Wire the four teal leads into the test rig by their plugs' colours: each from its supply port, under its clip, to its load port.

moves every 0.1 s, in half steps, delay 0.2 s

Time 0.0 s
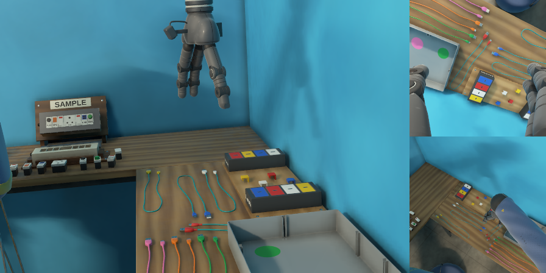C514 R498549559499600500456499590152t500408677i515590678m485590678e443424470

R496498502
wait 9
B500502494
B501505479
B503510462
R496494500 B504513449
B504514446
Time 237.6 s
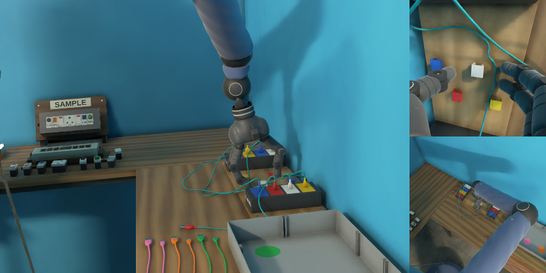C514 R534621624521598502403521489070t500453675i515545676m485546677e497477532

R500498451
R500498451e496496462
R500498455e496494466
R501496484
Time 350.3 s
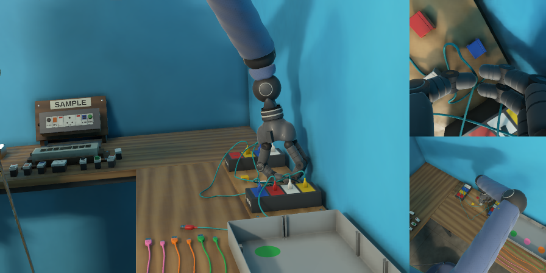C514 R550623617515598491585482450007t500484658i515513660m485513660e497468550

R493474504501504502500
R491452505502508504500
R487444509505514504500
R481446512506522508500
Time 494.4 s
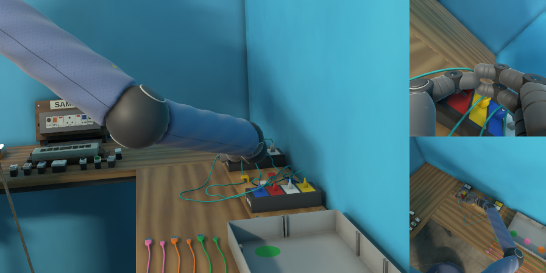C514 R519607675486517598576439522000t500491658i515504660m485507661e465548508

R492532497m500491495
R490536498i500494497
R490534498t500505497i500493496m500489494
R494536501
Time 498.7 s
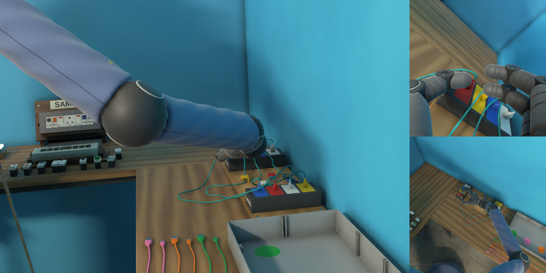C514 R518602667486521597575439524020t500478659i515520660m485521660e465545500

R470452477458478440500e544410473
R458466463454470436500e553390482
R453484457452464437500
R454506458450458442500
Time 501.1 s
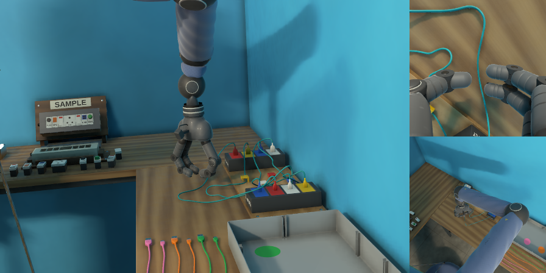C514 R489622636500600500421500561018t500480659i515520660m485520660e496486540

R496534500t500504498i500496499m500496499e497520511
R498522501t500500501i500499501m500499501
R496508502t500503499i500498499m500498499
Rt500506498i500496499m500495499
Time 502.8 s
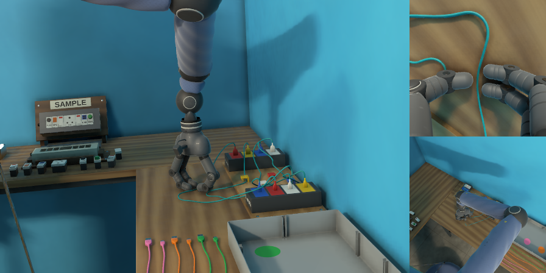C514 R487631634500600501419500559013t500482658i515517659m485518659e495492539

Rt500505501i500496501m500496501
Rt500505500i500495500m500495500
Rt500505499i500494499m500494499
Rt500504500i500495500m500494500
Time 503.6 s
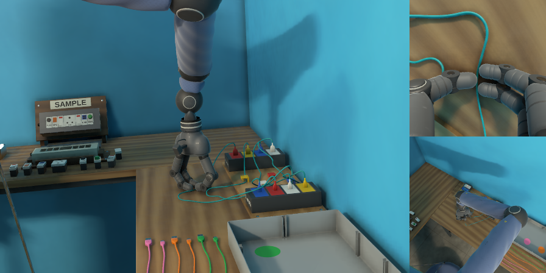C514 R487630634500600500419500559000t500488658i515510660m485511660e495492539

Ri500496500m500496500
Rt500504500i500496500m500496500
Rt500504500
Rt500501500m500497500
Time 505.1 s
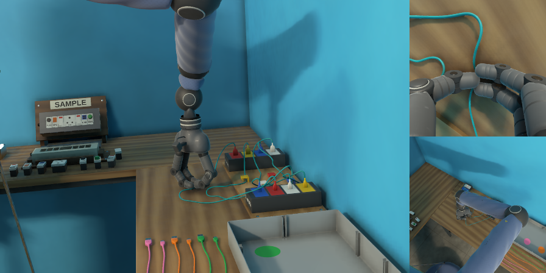C514 R487628634500600500419500559000t500491659i515506660m485505660e495491538

hold
hold
R504486494
R512472485501500497500
R525454474503500496500
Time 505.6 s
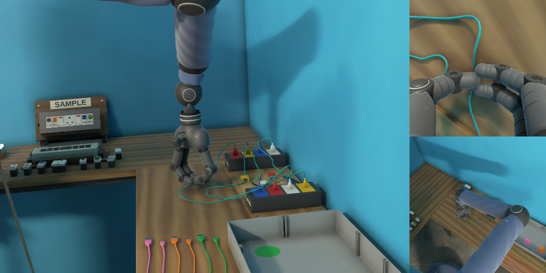C514 R487625634500600500419500559000t500491659i515506660m485505660e496489538

R534446465504502495500
R547442465507502496500e501458441
R555448467507500496500
R562454473506498495500
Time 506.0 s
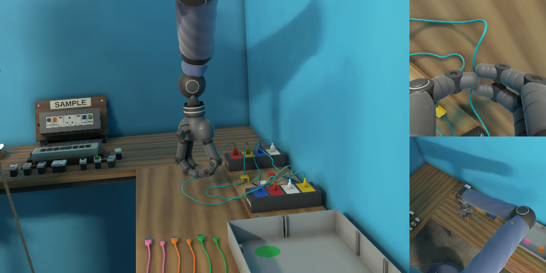C514 R492617629502600502420500560000t500491659i515506660m485505660e496483530

R564462476506500495500
R572468483504500495500
R577474488504498495500
R578484494504498495500e499488489
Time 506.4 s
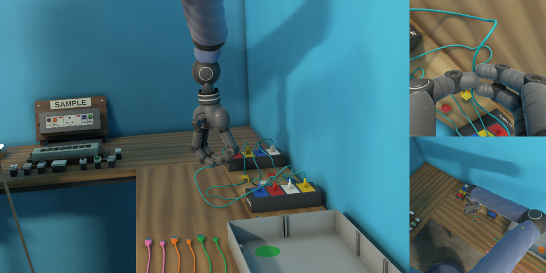C514 R505608622505600507420500559000t500491659i515506660m485505660e496476518

R580490497503498496500
R580492506
R579494514502496499500
R576496517501496497500
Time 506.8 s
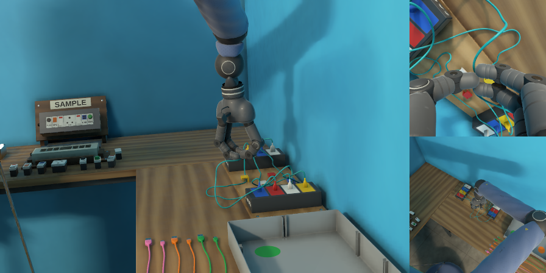C514 R523605621507599510419500558000t500491659i515506660m485505660e495473516

R569498516501496497500e505502536
R552498514
R534496509
R513496504
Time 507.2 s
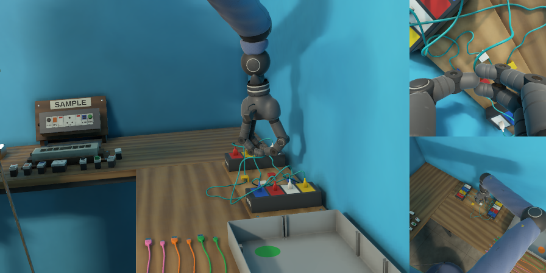C514 R539604624507599511417500556000t500491659i515506660m485505660e496473522

R503496501
hold
hold
R492504502492496502500
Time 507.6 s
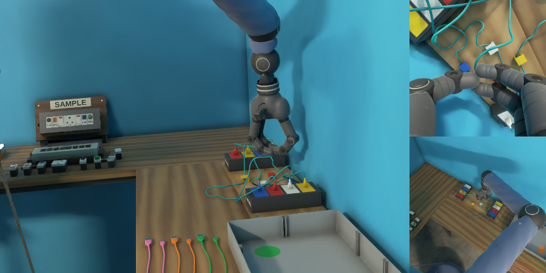C514 R544604625508599512417500556000t500491659i515506660m485505660e497473524

R486512503481490503500
R479520506471484506500
R472528507462482508500
R471536510456480507500
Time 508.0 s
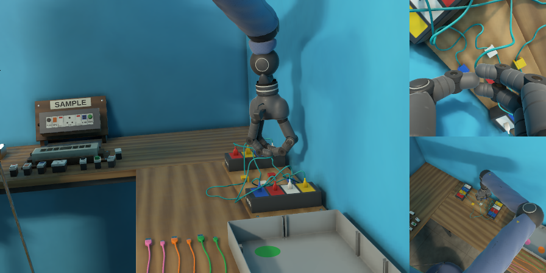C514 R543606625506600506415502553000t500491659i515506660m485505660e497473530

R474540515457478504500
R479540520460476505500
R481536521466478504500
R484528517474484502500
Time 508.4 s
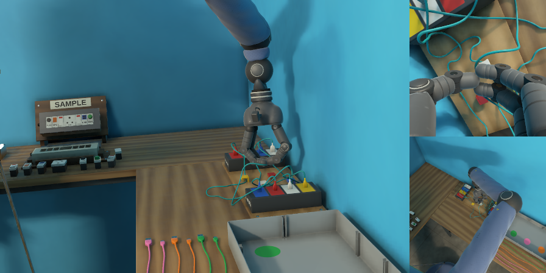C514 R538613625502598482409509540000t500491659i515506660m485505660e496475558

R490518512482490500500
R495506507490494498500
hold
R497498499
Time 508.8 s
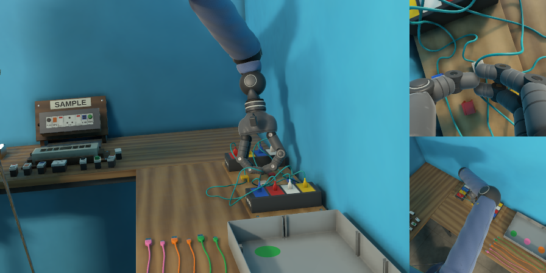C514 R535620629504592462404514524000t500491659i515506660m485505660e491481580

hold
hold
R498494496506494499500e507486478
R501486488515488499500
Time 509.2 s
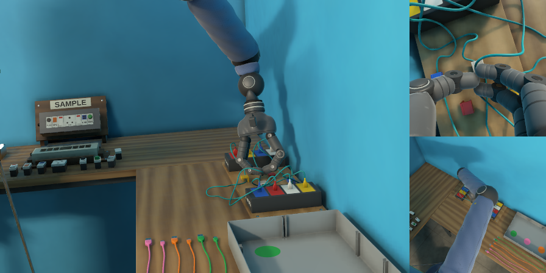C514 R535621629505592460404515523000t500491659i515506660m485505660e490482582

R506478477526480498500e532446400
R506474472532474497500e531444367
R509474473536470495500e525454357
R512478476536468495500e516472357
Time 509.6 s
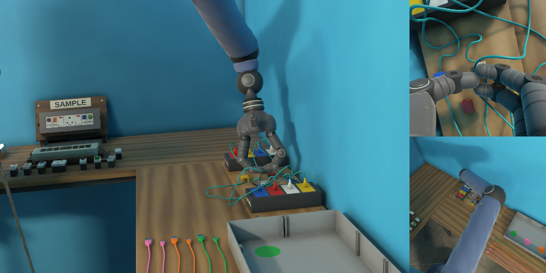C514 R536619627508595470402514516000t500491659i515506660m485505660e494475570

R518484482535466493500e508496357
R523492488534466492500
R529498490531464491500
R530500493529462490500
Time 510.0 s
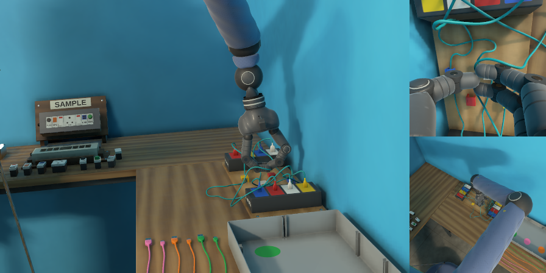C514 R539615622516599496401516496000t500491659i515506660m485505660e498467540

R529504499528462488500e487540405
R530506501523464488500e484550412
R524506499518472491500
R517502503512482492500
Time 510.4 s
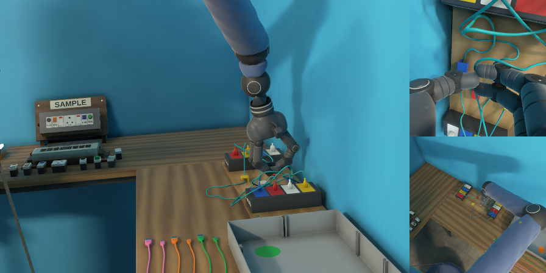C514 R546615622521596521407526475000t500491659i515506660m485505660e496470520

R510498502506492495500
hold
R500496500502500499500
hold
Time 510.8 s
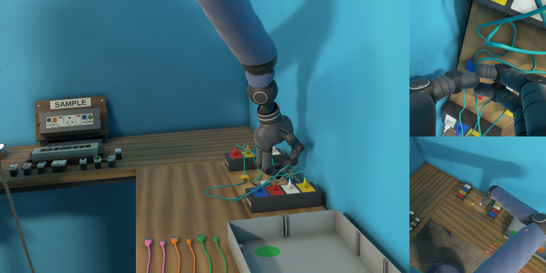C514 R550616622522592532413533464000t500491659i515506660m485505660e495474512

R499498498
R496498500496506502500
R492496502491516505500
R486492503483526506500
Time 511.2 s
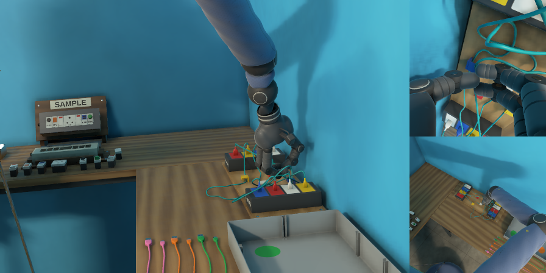C514 R550616622522592533413534465000t500491659i515506660m485505660e494474511

R478492505479534506500
R474492507475536508500
R472494507474538511500
R471496510474538511500e507504602
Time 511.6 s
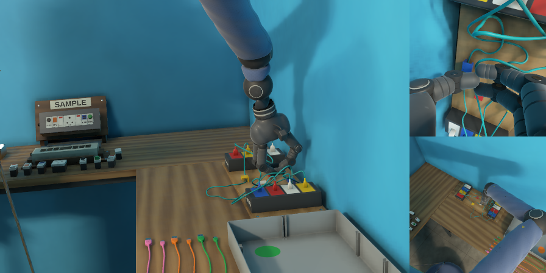C514 R547616622523595520406527477000t500491659i515506660m485505660e496473519

R470500511473536509500e504508608
R469504514469534509500
R472508519465530511500
R477514525463522510500
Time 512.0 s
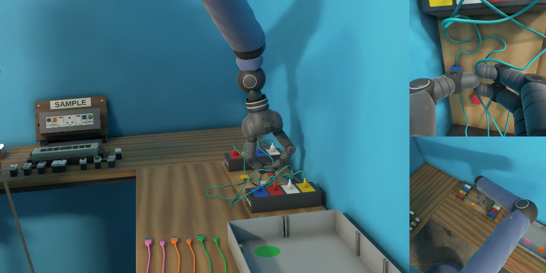C514 R541616623517598497402517499000t500491659i515506660m485505660e498473537

R485516528463516508500
R486516525470510507500
R490510516478506505500
R493502508487502502500
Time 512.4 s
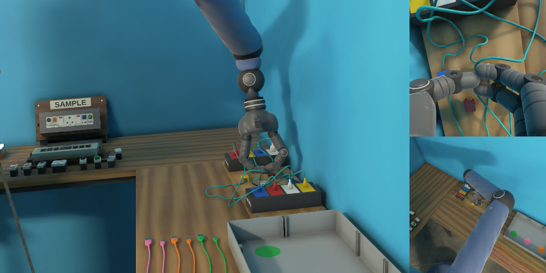C514 R537619627508595471402512512000t500491659i515506660m485505660e494479566

hold
R498496501497500499500
R498498501
hold
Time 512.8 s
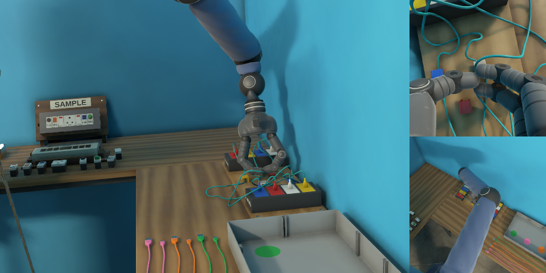C514 R536621628505592462402511514000t500491659i515506660m485505660e491483578

hold
R499500503497500499500e491504522
R502504504495500498500e486508543
R505508506490500498500e476516557
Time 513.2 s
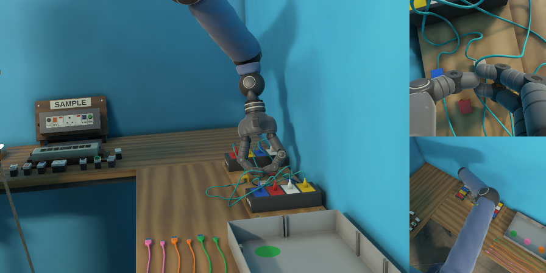C514 R536621629505592461402511514000t500491659i515506660m485505660e491484580

R508512507488502499500e468526568
R513508507491510496500e470536565
R514504506492516493500e467540555
R512502501495518491500e476536541
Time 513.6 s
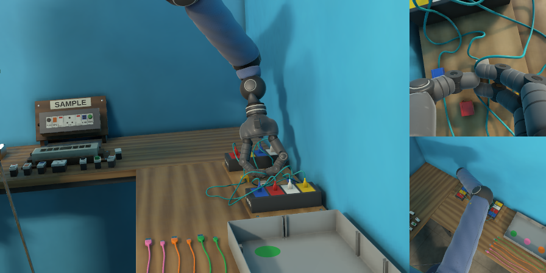C514 R537623629505590456402512514000t500491659i515506660m485505660e487485589

R509498500497520490500
R510496497497520490500
R504498500497518490500
R503498501498514492500
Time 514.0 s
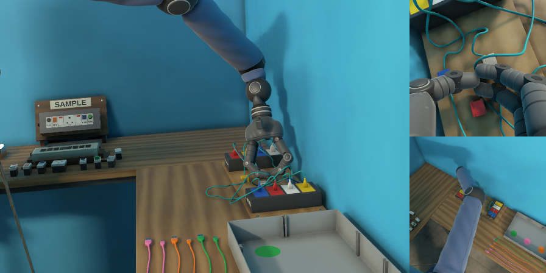C514 R540624630504588452405517524000t500491659i515506660m485505660e483490596

R500496500500508496500
R499496498499504498500
hold
hold
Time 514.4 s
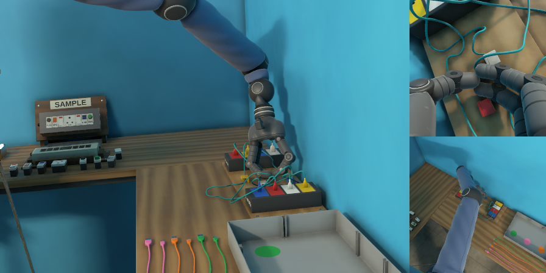C514 R542624630503587451409523536000t500491659i515506660m485505660e481493599

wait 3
R496496500
hold
R495496498
hold
hold
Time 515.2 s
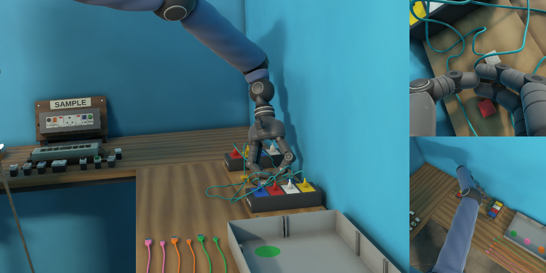C514 R542624629503587450410523536000t500491659i515506660m485505660e481493600

hold
R487490497509498500500
R478480493520496499500
R476466483530502498500e563424369
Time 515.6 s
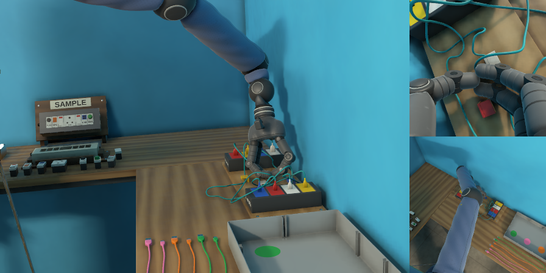C514 R542624629503587450410523536000t500491659i515506660m485505660e481493599

R472460481536510500500e554416364
R468452481538514501500e545422356
R456454484537518501500e531446349
R448456486537522501500e522468350
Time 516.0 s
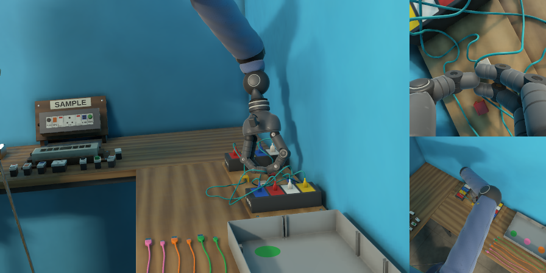C514 R538620628504593464410519540000t500491659i515506660m485505660e493477574

R435464488530524501500e511488368
R421472491523526502500
R409486497516524501500
R410492504512524501500
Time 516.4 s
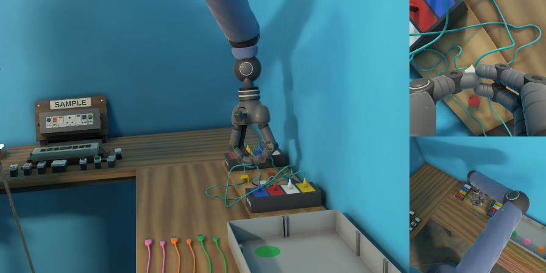C514 R528610624502599490418507557000t500491659i515506660m485505660e498468544

R411506510508524503500
R415518514505522502500e498528487
R417526518503520501500
R419530521500518500500
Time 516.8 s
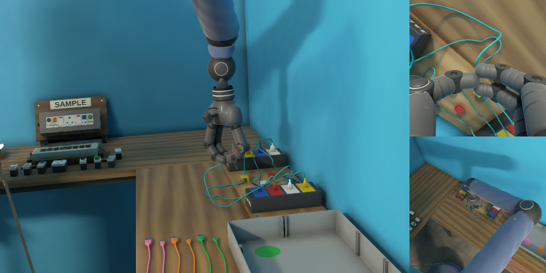C514 R509609625501600499430501571000t500491659i515506660m485505660e497471531

R425538525501518502500
R430548527501518502500
R442554527500514500500
R451556527500512500500e493548535
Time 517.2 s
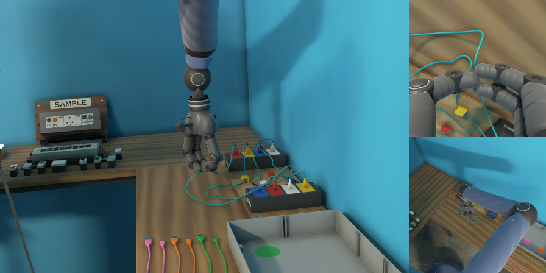C514 R494615628501600500439501579000t500491659i515506660m485505660e497479533

R466548517500508500500
R484532508
R494516501
R498504501
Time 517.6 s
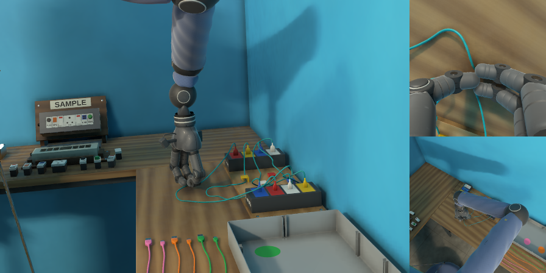C514 R482627634500600500448500585000t500491659i515505660m485505660e496489540

hold
hold
hold
hold
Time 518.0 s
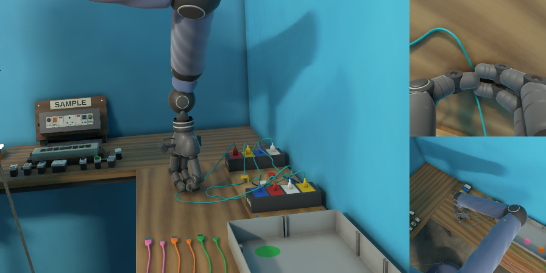C514 R482630634500600500448500585000t500491659i515505660m485505660e495491540

hold
R499498503
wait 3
Rt500502498i500499499m500499499
Rt500497499i500504500m500504500
Rt500491500i500510500m500511500
Rt500489501i500512500m500513500
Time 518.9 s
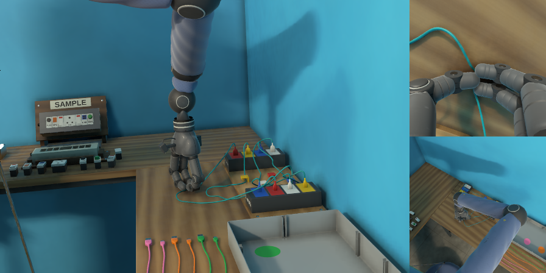C514 R482630634500600500448500585000t500491659i515505660m485505660e495491541

hold
Rt500496500
hold
hold
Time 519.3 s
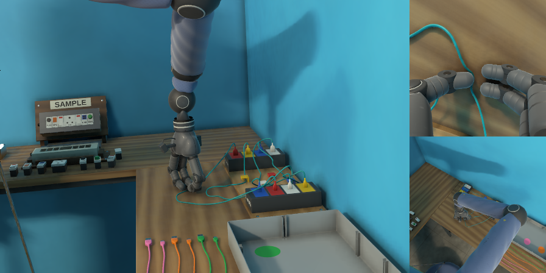C514 R482630634500600500448500585010t500483659i515515660m485515660e495491541

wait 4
R498494501
R498486501
R498476501500494500500
R499468503500484500500
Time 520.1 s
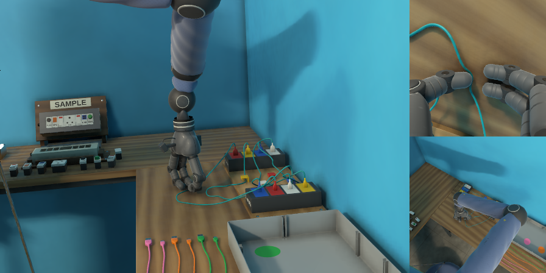C514 R482629634500600500448500585015t500480658i515518660m485518660e495490541

R501464506500472500500
R503466510500458500500
R505470509500456500500
R504478507498462501500e504472512
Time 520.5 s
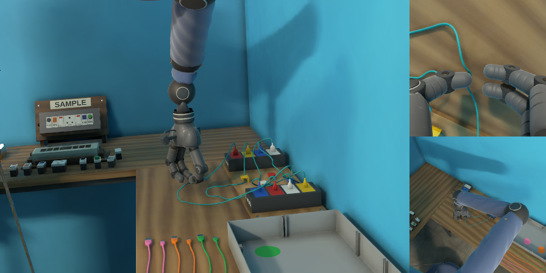C514 R483623635500600500435500576015t500480659i515518660m485518660e496486540

R500484504498474501500e503476514
hold
hold
hold
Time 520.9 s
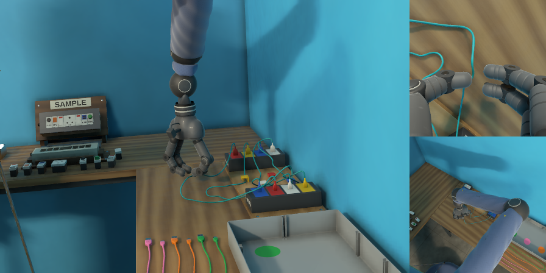C514 R484619636500600500419500558015t500480659i515518660m485518660e497479543

R498516483500502500500
R499534467500506500500
R498544470
R497542486
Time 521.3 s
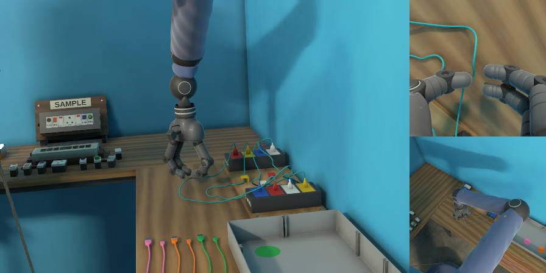C514 R483622633499600500419500559015t500480659i515518660m485518660e497480542

R497534499
R496524502
R496510502
Ri500501501m500500501
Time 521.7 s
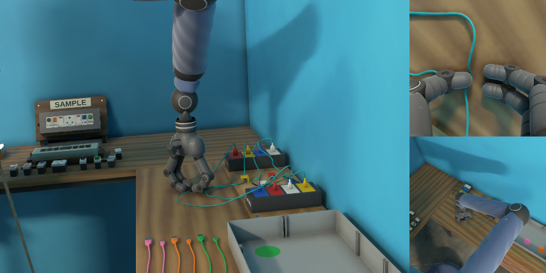C514 R483630631499600500420499561015t500480658i515518660m485518660e496486539

hold
Rt500500501
hold
R497500499m500501502
R497498499t500504501i500497501m500497501
Rt500505501i500496501m500496501
R498500501499500498500t500505500i500495500m500495500
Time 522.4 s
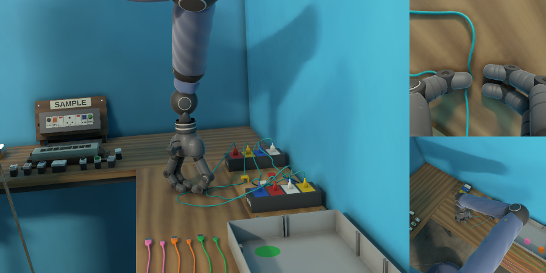C514 R483630631500600500420500561015t500480658i515517660m485518660e496487539

Rt500504500i500495500m500495500
Rt500503500i500495500m500495500
R499500498t500503500i500495500m500495500
Rt500504500i500495500m500495500
